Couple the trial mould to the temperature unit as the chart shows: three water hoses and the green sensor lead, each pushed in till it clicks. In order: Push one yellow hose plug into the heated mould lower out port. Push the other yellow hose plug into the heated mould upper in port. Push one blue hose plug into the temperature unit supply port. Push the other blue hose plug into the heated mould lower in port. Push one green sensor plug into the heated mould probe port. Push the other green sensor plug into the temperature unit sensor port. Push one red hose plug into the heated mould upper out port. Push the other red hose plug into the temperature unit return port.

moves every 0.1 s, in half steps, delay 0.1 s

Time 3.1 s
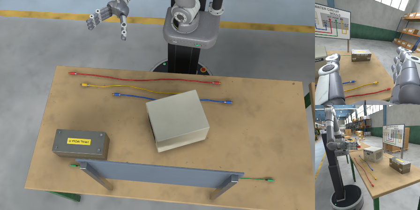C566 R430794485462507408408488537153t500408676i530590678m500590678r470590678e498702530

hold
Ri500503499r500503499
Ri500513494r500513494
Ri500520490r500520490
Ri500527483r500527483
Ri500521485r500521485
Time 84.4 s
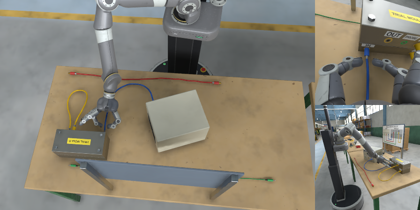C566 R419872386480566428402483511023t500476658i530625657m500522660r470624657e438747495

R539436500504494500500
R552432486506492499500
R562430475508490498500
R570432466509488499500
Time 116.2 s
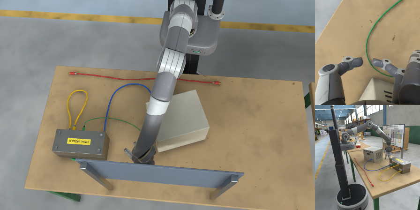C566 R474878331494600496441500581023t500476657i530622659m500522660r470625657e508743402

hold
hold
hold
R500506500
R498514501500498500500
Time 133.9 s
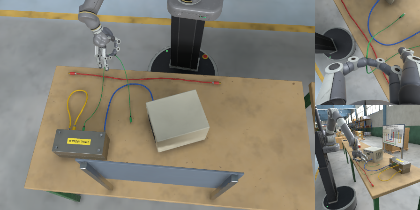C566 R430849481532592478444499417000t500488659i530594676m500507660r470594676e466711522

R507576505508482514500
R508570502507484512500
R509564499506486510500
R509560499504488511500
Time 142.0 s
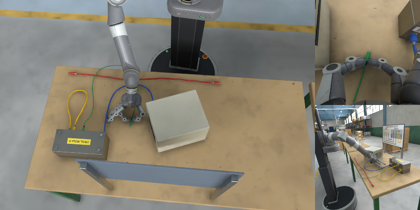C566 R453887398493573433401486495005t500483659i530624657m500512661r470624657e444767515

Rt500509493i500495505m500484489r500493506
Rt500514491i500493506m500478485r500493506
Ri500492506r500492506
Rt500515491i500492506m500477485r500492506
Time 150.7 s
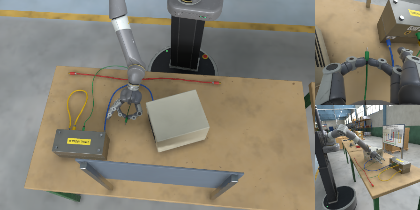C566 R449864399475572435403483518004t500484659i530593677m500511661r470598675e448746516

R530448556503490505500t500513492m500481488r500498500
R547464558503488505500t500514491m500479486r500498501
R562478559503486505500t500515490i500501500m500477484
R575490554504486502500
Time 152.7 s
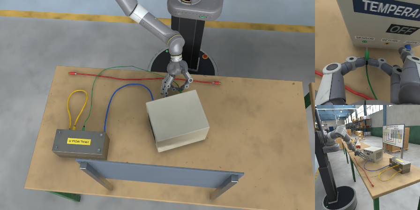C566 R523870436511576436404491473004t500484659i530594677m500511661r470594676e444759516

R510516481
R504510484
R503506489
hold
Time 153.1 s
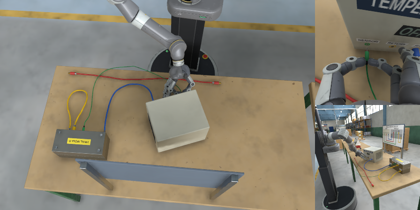C566 R525873433512576437404491472004t500484659i530594677m500511661r470595676e445762512

hold
hold
R501500497500502500500t500506496m500491495
R502500496497504499500t500505496m500492496
R502500496497504499500t500505497m500493497
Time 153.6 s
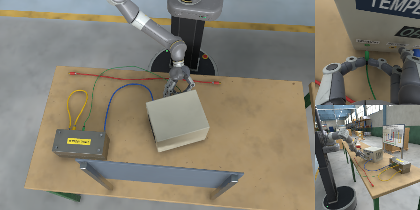C566 R525873432511576436404491473004t500484659i530594677m500511661r470595676e445764512

R501500497498504501500t500504497i500501499m500494497r500501500
Ri500503498m500495497r500503499
Ri500505497r500505498
Rt500503498i500506497r500506497
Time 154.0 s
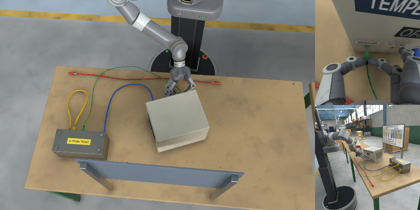C566 R525873431509576435404491475004t500484658i530596675m500511661r470597676e445765511

Ri500507497m500495497r500506497
Ri500506497r500506497
Ri500505497r500505497
R502500499500502500500i500504498r500504497
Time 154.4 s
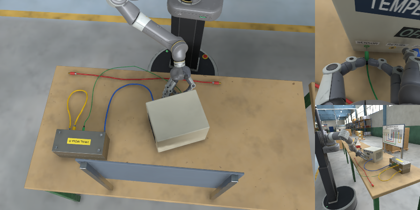C566 R525873431509576435404491475004t500484658i530604672m500511661r470604672e445765511

R503500498502506499500i500503498r500503498
R502502496502512499500i500502499
R502502496i500502499r500502499
R502500496500504500500
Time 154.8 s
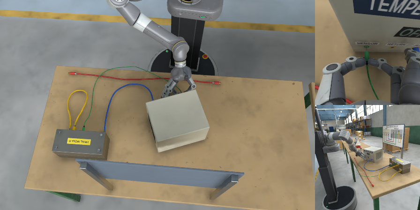C566 R526873431506576435402492481004t500484658i530608669m500511661r470608670e446767509

R501500495
R500500493
R500500493
R503498494
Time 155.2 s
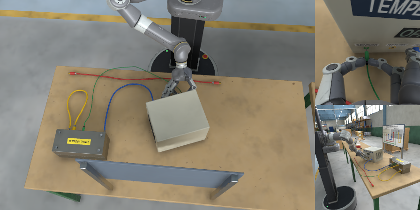C566 R526874430506576435402492482004t500484658i530609669m500511661r470608669e446767508

R503498494
R502500492i500499501r500499500
R502500492i500496502m500494496r500497502
Rt500504498i500495503m500493496r500494503
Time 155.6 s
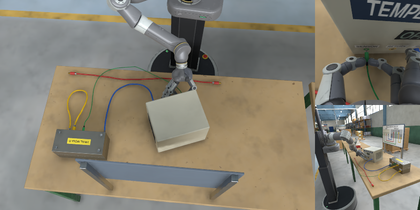C566 R526873429506576435402491482005t500484658i530609669m500511661r470607670e447767507

R500500496i500494503m500492496r500492504
Rt500505497i500493504r500492504
Rt500504498i500493503r500494503
Ri500495503m500493496
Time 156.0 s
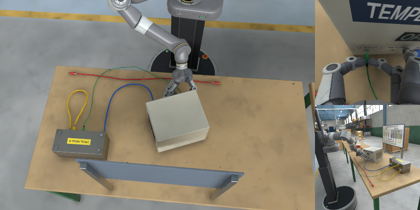C566 R526873428506576435402491481005t500484658i530601674m500511661r470599674e447767507

Rt500505497m500491495
R502498499503500501500t500506497i500498501m500489494
R502498499505500501500r500498501
R501498497505500501500i500498500m500490494
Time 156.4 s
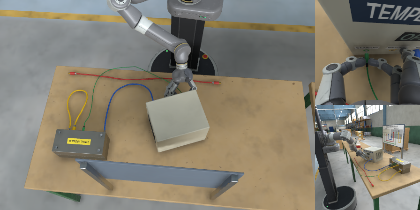C566 R527873428505577436402491481004t500484658i530596676m500511661r470597675e448765505

R501500495i500499500m500489493
R501500495
R502500492
hold
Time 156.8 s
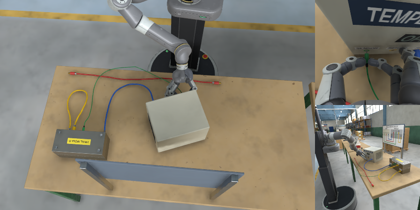C566 R527873428505578438402491481004t500484658i530596676m500511661r470595676e449764504

R502500492
R500500493
hold
hold
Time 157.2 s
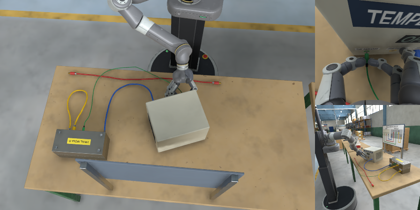C566 R527873427505578438402492482004t500484658i530596675m500511661r470595676e449764504

hold
R500500496
R498500497
R499500498498496501500e495502507
R498500497498494501500e499502505
R500500496e499498503
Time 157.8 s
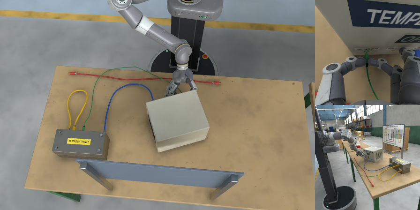C566 R527873427505578437402492482004t500484658i530596675m500511661r470595676e448765505

R500500493501496502500
hold
R501500490
hold
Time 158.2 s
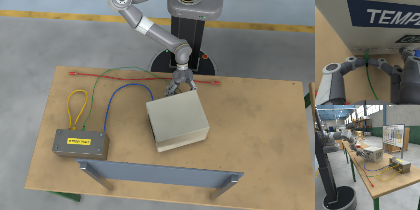C566 R527873427505578437402492482004t500484658i530596675m500511661r470595676e448765504

hold
R500500493
R500500496500498500500
R500500496500502500500
R499500498500504500500
R499500498498506501500
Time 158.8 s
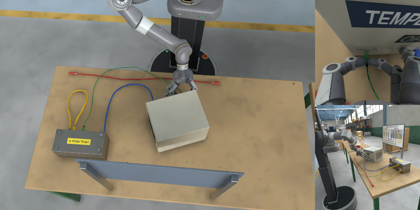C566 R527873427504578437402492484004t500484658i530595676m500511661r470595676e448766504

R499502498498506501500
R501502497500506500500
R500500496
hold
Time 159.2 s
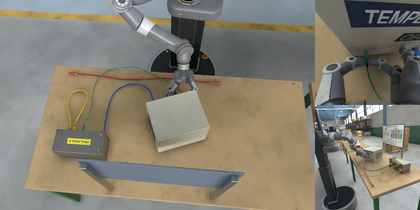C566 R527873427501577437401492489005t500484658i530595676m500511661r470595676e449767503

R499500494
hold
hold
hold
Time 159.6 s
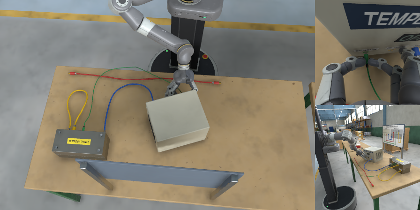C566 R527873427501577437401492489005t500484658i530595676m500511661r470595676e449767503

Rt500505497m500491495
Rt500502499m500497498
R500500500t500499500m500501500
Rt500498500m500502500
Rt500496500m500504500
Rt500497500i500510495m500505500r500510495
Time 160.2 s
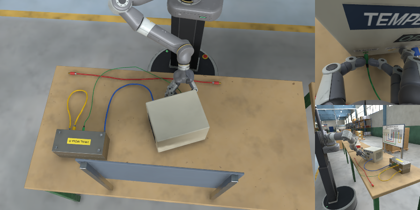C566 R527873427501577437401492489007t500482658i530595676m500512661r470595676e449767503

Rt500499500i500517491r500519489
Ri500517490r500520488
R500500500i500516489r500517488
Ri500513490m500500499r500511492
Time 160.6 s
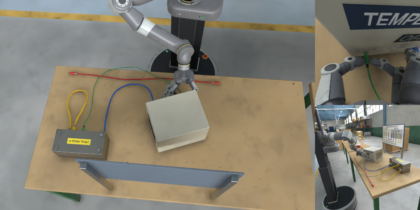C566 R527873427501577437401492489013t500481658i530612667m500517661r470614665e449767503

Ri500510492r500507494
R499502505500496500500r500504497
R496504509501490502500r500502498
R494504513501486502500
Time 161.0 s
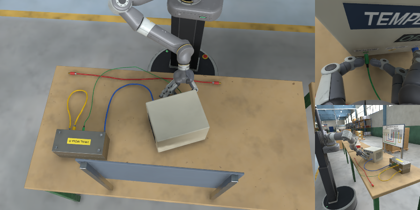C566 R527873427502578437401492487013t500481658i530623658m500516660r470624657e449766504

R495504515502484499500i500501499e491484524
R495504515502484499500r500504497e488488528
R495504512500488500500e492490518
R497502506500492500500r500503497e500490507
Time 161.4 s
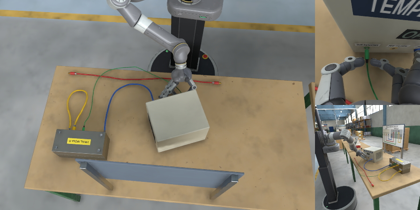C566 R526874430509578438403491475013t500481658i530624657m500516660r470623658e447763508

Re501492502
R500500500
Rt500505499m500496500
Rm500495500
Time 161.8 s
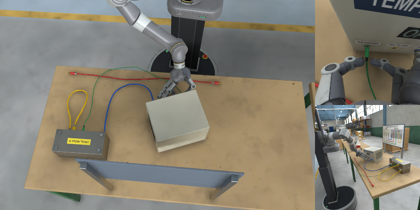C566 R525874431510578438404491473012t500481658i530625657m500516660r470625657e447762509

Rt500505500m500495500
Rt500504500m500495500
Rt500504500m500495500
Rt500504500m500496500
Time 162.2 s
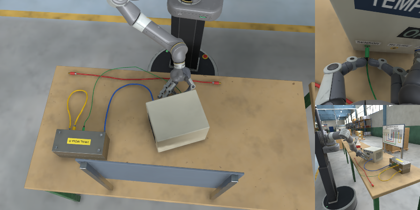C566 R525874431510578438404491473000t500486658i530625657m500510660r470625657e447762509

Rt500500499m500499499
Rt500504496i500497503m500491494r500496503
Rt500510493i500494505m500483488r500493506
Rt500514491i500493506m500478485r500493506
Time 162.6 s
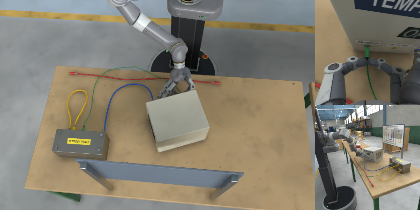C566 R525874431510578438404491473000t500487658i530623658m500509660r470622659e447762509

Ri500492506r500492506
Ri500492506m500477485r500492506
Ri500492506m500477484r500492505
R502498499i500492505r500492505
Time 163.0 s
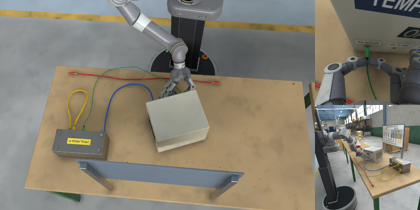C566 R526874431510578438404491473000t500487658i530614666m500509660r470613666e447762509

R502496496t500515490i500492505r500492505
R503496494500502500500i500492505r500492505
R503496489i500492505r500492505
R504498486500502500500i500492504r500491504
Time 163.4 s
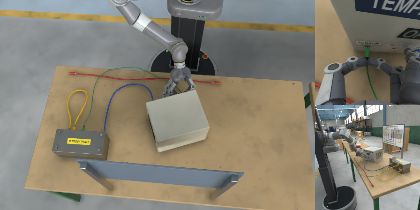C566 R526874431510578439404492474000t500487658i530604672m500509660r470603672e447762508

R503498482500504500500
R502498480i500496502r500495502
R503498477498502501500i500497501
R502500480498502501500
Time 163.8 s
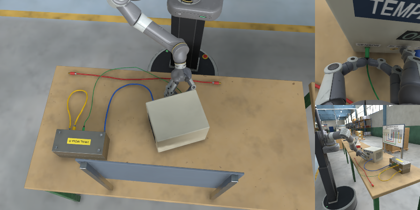C566 R526873429509579439403492476000t500487658i530597675m500509660r470595676e448761506

R502498483498502501500
hold
R503500485e499510498
R503500489e497512502
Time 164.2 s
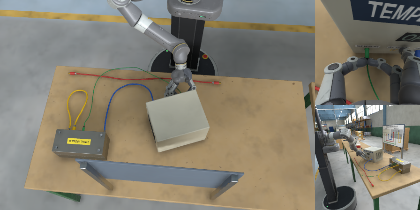C566 R526873429508579439403492477000t500487658i530595676m500509660r470594676e448762506

R500502493e498508501
R501502497e498502501
R500502500e500502500
R500502500
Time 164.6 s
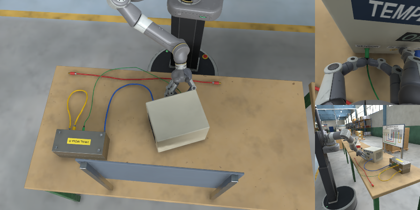C566 R526873429508578438403491477000t500487658i530595676m500509660r470594676e448763507

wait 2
Rt500508496m500488493
Rt500500499m500499500
Rt500498500m500501500
Rt500497500m500503500
Rt500496500m500505500
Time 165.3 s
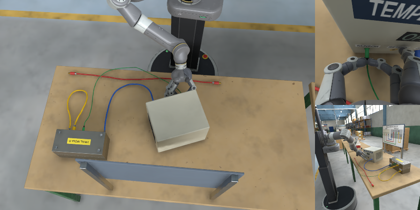C566 R526874429508578438403491477000t500486658i530595676m500509660r470594676e448763507

R501500502t500492500i500506497m500509500r500509496
Rt500492500i500519489m500510500r500519490
Ri500521488r500520488
Ri500519488r500516489
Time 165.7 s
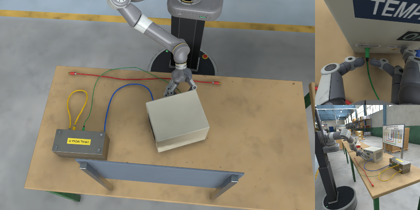C566 R526874429508578438403491477018t500479658i530607670m500519660r470608670e448763507

Ri500511492r500512490
Rt500499500i500507494r500509493
hold
R498498501i500505496r500503498
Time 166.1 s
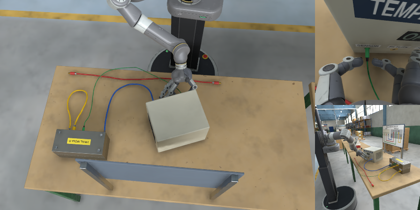C566 R526874429508578438403491477022t500477658i530621661m500521661r470623658e448763507

R498496501
R500488504i500503497
R499480510
R495470515
